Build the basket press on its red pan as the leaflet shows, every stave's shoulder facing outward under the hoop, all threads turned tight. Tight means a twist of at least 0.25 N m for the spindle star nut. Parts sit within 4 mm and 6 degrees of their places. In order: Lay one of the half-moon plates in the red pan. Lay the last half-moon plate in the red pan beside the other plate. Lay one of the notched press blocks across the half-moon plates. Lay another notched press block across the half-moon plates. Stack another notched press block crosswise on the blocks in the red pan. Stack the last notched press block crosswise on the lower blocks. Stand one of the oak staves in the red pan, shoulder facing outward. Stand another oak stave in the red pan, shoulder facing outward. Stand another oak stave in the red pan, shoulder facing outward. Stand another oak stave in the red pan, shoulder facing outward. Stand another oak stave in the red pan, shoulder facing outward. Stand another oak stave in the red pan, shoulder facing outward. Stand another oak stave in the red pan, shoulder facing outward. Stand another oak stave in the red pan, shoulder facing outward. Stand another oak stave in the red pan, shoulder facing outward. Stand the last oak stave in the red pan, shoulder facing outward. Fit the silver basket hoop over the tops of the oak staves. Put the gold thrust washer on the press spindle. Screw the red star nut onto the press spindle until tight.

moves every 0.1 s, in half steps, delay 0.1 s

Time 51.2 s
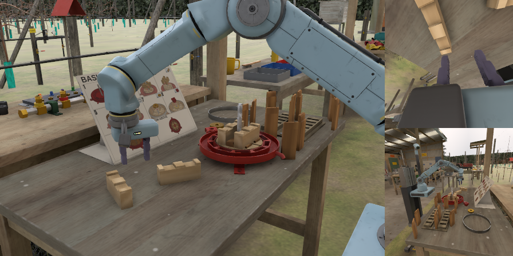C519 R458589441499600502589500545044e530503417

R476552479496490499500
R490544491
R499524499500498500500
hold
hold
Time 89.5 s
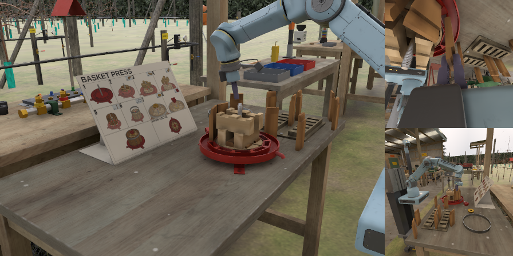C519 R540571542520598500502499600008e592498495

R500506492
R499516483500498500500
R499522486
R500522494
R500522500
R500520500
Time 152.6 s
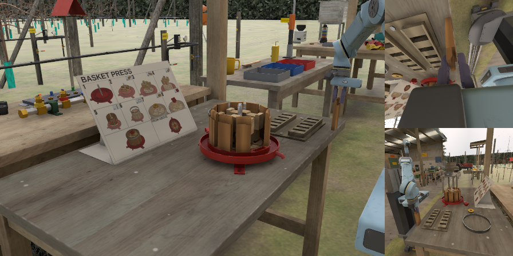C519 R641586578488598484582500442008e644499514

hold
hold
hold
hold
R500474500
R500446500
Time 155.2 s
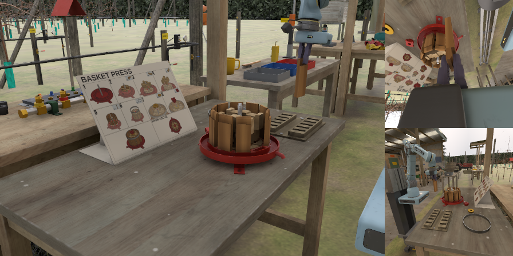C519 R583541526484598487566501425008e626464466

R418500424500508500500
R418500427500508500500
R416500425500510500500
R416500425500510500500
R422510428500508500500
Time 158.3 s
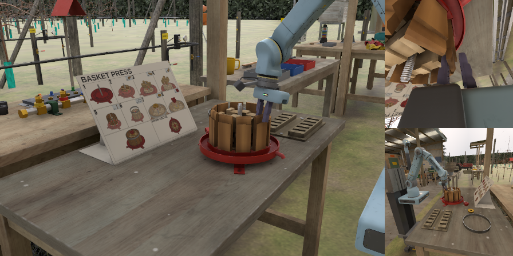C519 R552578502483598489558501418016e606472470

hold
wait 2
R499482501
R498464506
R495448514499504501500
R493446529497508503500
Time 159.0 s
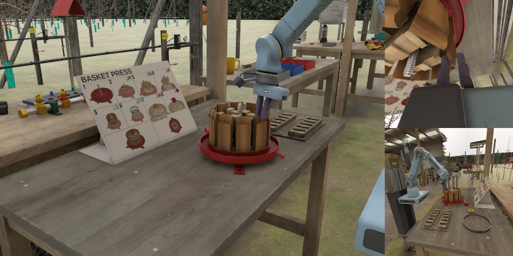C519 R552573503483598489557500418015e608470468

R491462559495516509500
R485486586492524512507
R483500603491530513500
R482500604494530516500e501534565
R483500606495530517500
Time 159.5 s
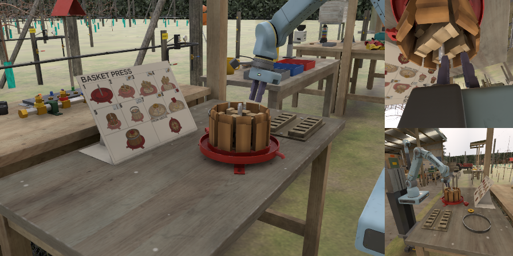C519 R548567525470595488538500407022e608476479

R482500607495530517500
R481500606495530517500
R482500604497530519500
R482500607497532519500
R481498606498530517500
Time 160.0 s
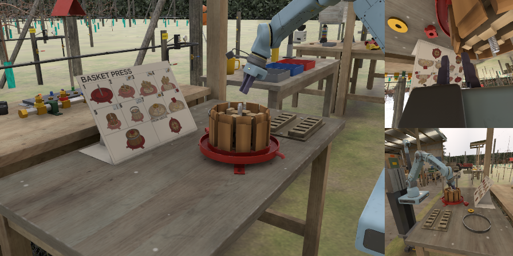C519 R544566551454589494513500401022e608487495

R482498607500530518500
R482500607502530518500
R482500610502530518500
R481500609502530518500
R482508607504530517500
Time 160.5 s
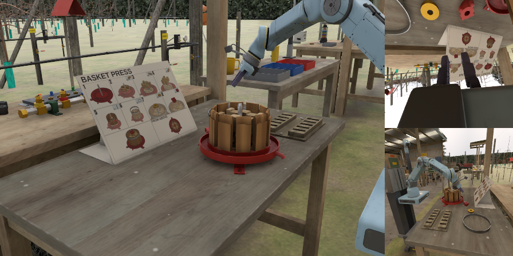C519 R539566583440579510483499402022e605503508

R483520606507530517500
R485548589506526514500
R490572566503518511500
R494592537502510507500
R498602517503506503500
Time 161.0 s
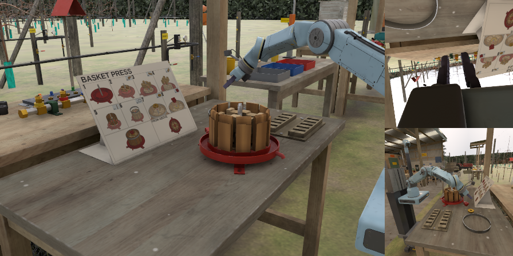C519 R536578603435572524464499407022e602526519

R497600503
R499594501
R500572500
R501550499
R500524497
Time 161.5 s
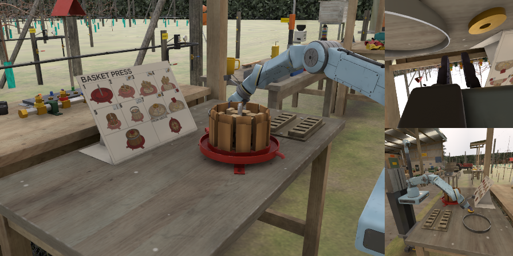C519 R536601605435571526463500407022e602537522

R500508500
hold
hold
hold
R500514500499500501500
R500528500
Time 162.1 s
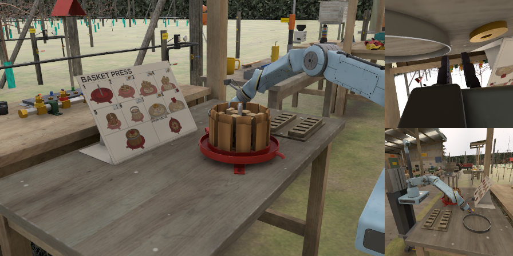C519 R536603604435571526463500407022e602539522

R501536501499500501500
R500532500
R498526496
R497516495
R498506496
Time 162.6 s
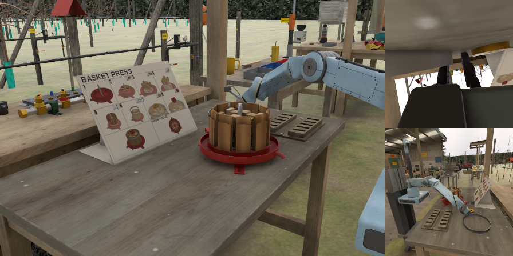C519 R536611604434571526463499407022e602543523

hold
hold
R500506497500500500478
hold
hold
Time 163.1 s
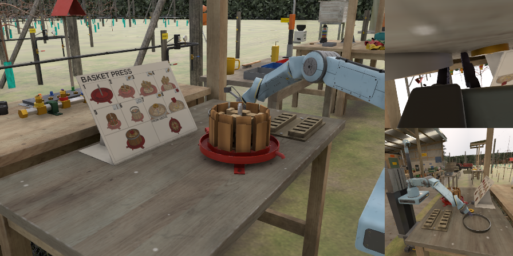C519 R536611604434570527462500407013e603543524

hold
R499506499
hold
hold
hold
R516504485
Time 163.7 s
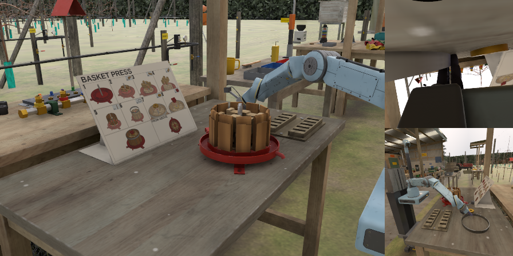C519 R536611604434570526463500407004e603543524

R531502468e539448508
R546502455
R548502452
R543504458
R534504468
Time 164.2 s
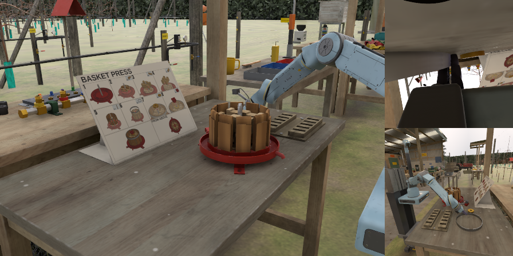C519 R546611594434571526463500407004e616528525

R516504482
hold
R501504499
hold
R501504501499500499507
hold
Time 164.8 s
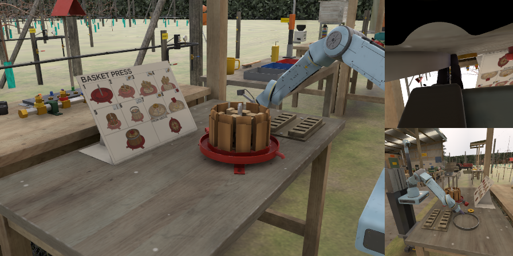C519 R548611591434571526463500407004e619526525

R500504500500500500510
R500504500500500500507
hold
hold
hold
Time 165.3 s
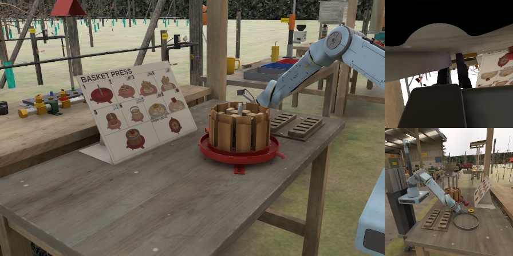C519 R548611591434570526463500407013e619526525

hold
R502488504
R503470505499498499500
R507450504497492492500
R514448499495484482500
R521466497493472472500
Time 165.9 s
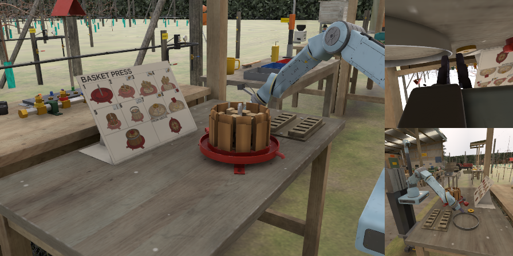C519 R550603591437575520469500405013e615520521

R532490497491462462509
R537504498493456456500
R538504496497456455500
R540504498502456453500
R538502502504456453500
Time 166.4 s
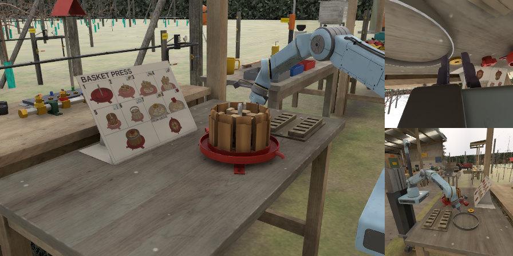C519 R560601591467595498507500400022e604526520

R538502502507456456500
R536504502511458461500
R527512503511468470500
R517518502507480480500
R508514500504490490500
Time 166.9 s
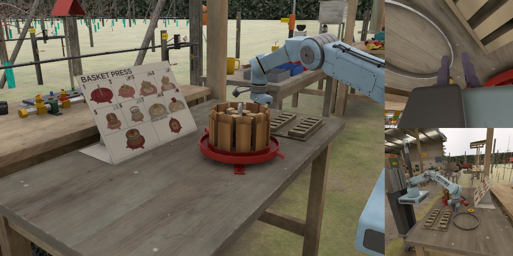C519 R568603591499600500538500407022e597531518

hold
hold
hold
hold
R499516501
R499530501
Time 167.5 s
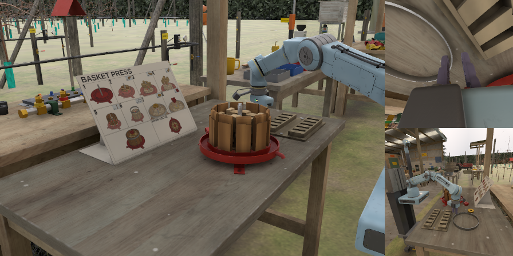C519 R568605591501600501539501408022e596532518

R500536500
R501532499499500501500
R503526497
R504518496
hold
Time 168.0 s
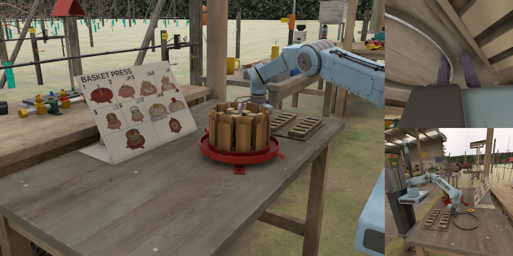C519 R568612591500600500539500408022e596535519

hold
R500504497500500500478
hold
R500504500
hold
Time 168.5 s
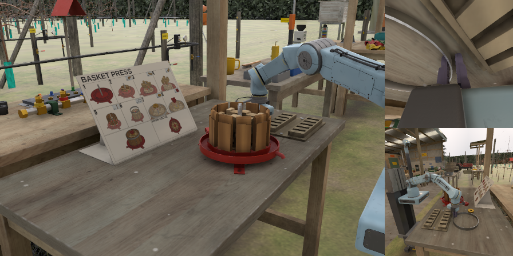C519 R568612590500600500539500408004e596534519

hold
hold
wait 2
R499480501
R499452501
R499418501
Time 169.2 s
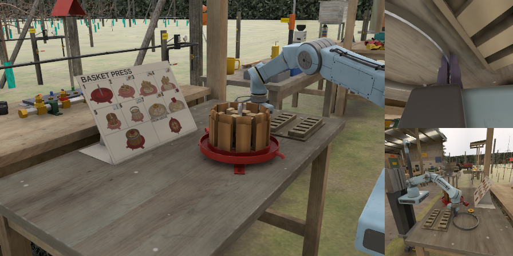C519 R568608590500600499539499408003e597532518

R500398500
R500390500
R500388500
R500390494503496500500
R498392485503488500500
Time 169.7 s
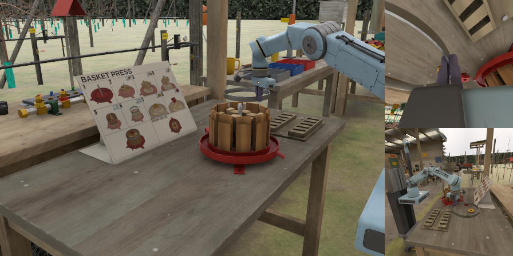C519 R569580589500600500540500408003e598520514

R496408462504474501500
R497430441504460504500
R496454424506450505500e527390436
R497476417506444505500
R496490408506438505500
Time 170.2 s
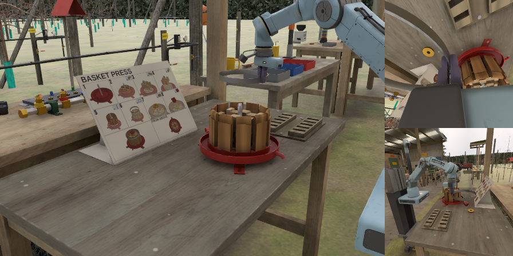C519 R567564571497600503576505435003e603495500

R494494404506436508500
R496496402505436510500
R497496401502434510500
R494498398500434508500
R496498402500436508500
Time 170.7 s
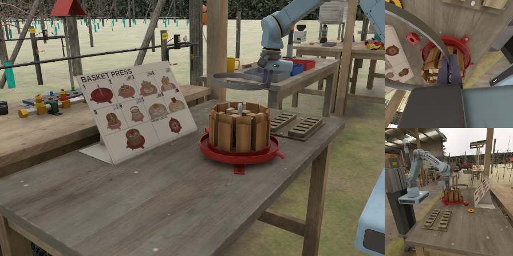C519 R566564546489599502598512486003e613478485

R496502405499438510500
R496508411498442509500
R496520435498458506500
R497532468499480504500
R500528492
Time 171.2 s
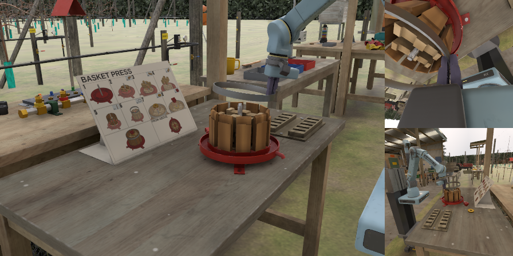C519 R565568527484599496594516529003e618472479

hold
hold
R500498500
R500498500499500504500
hold
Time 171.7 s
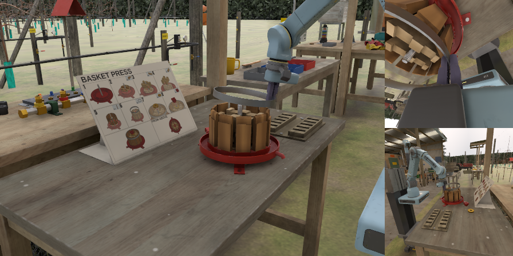C519 R565570527483599496594517529003e618473480

hold
hold
R499512501500496497500
R499526501501494496500
R497532500
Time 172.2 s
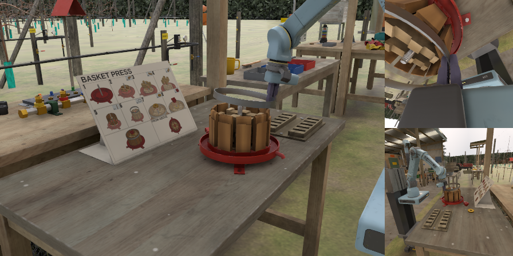C519 R565573527486599495594515532003e617474482

R499526499500498500500
R491516495
R483508493
R486504495501500499500
R496504499502500494500
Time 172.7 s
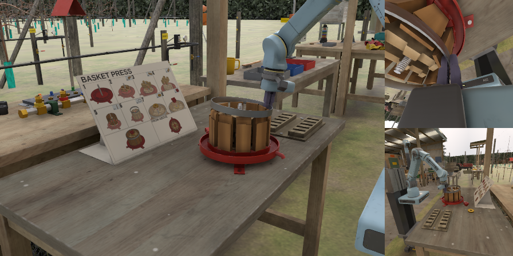C519 R562578526488599496594513532003e613476483

R500504500504500493500
R500504500504500493500
R499506501502500491500
R497504500501500493500
R499502499
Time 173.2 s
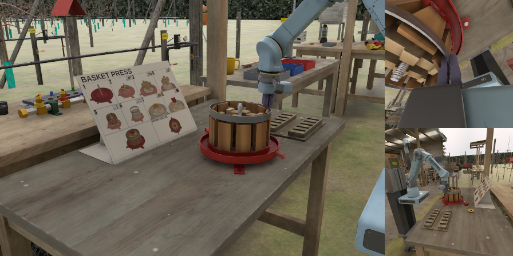C519 R562579526497600499594504533003e608477482

hold
hold
R501504499500500500510
R501504499500500500507
hold
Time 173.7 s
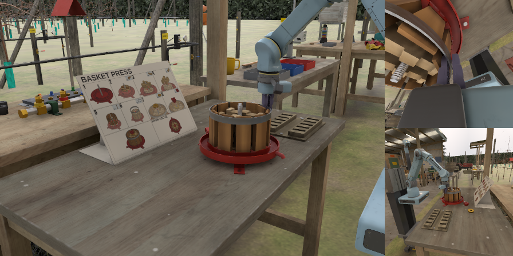C519 R562579526497600500594503533013e608477481

hold
R499492499499500499522
R499470499
R491460498501502499500
R481468494501506499500
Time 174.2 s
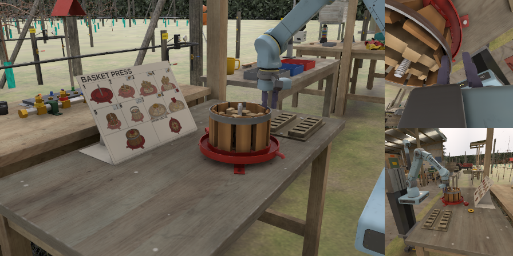C519 R562574526498600499595502532035e609476479

R473486492501506499500
R473500492
R477512493
R489522498
R501520501
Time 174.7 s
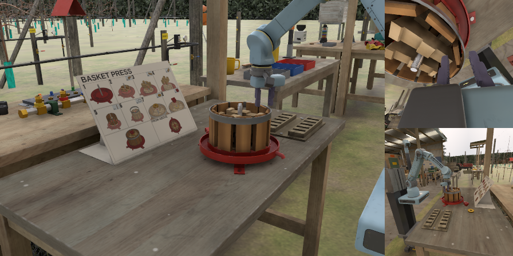C519 R556575524498600500596502529035e605477479

R514512502
R517504505
R514500505
R507500504499500499481
R504498501
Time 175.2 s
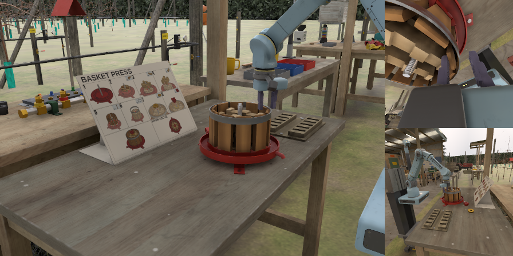C519 R559576525499600500596502529032e606477480

R504500501
hold
R500500500501500501508
hold
hold
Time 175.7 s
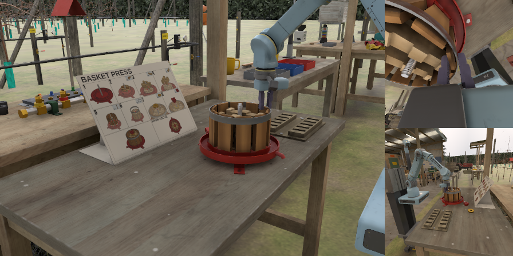C519 R559576525498600500596502529024e606477479

hold
R499494499
R496482499
R496470499
R497464500
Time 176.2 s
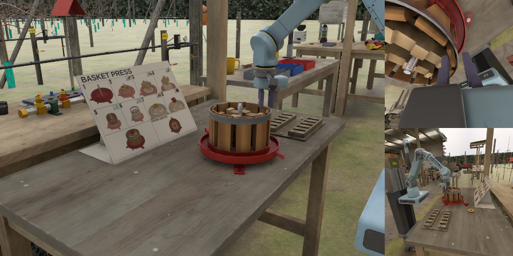C519 R559573525498600500596502529024e607476478

R500472500
R500486500
hold
hold
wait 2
R489502522504490501540e498508517
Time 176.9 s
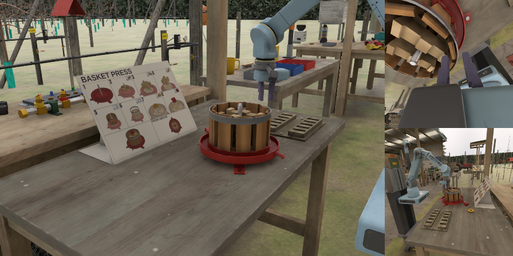C519 R559569525498600500596502529024e608474477

R473504545511478502540e492518527
R459506570516466506540
R448504585520458510536
R443504594522454514500
R439504596521452516500
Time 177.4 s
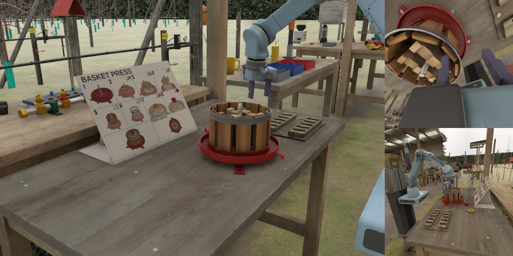C519 R549570541491599512584501555070e605482487

R440504597519452517500
R439504598520452520500
R439506593517454523500
R439510590514454523500
R444532587513458522500
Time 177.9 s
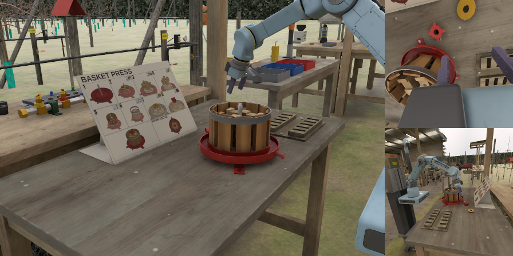C519 R531571569465592518548501588072e605501506

R452556575510464519500
R467580549506474514500
R482598527503486508500
R492602512502494504500
R497598503500498503500
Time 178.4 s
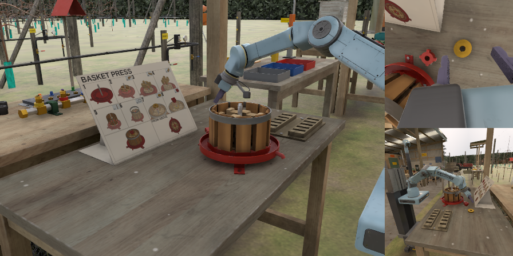C519 R524590581453587514529500596072e602525518

R500574500
R501552499
R500526500
hold
hold
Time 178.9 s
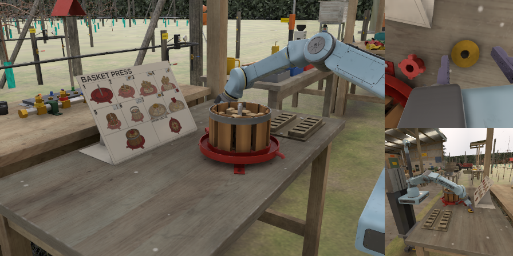C519 R524605581452587514529500596072e602531521

hold
hold
R499516499
R497530500
R497530503
R500518506501500501500
